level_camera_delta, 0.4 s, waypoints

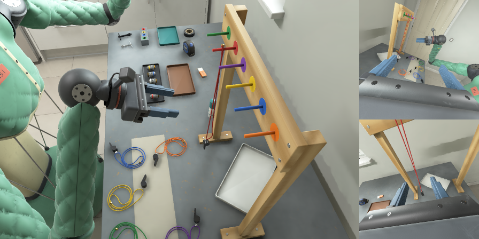R -26 469 412, 89 41 18, 18 3 -98, 57. L -120 393 842, 18 16 -97, -96 -18 -21, 110. Camera 833, -1 79 61, 100 1 0

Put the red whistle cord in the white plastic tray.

R580572541496516513489 L500500501500500500500
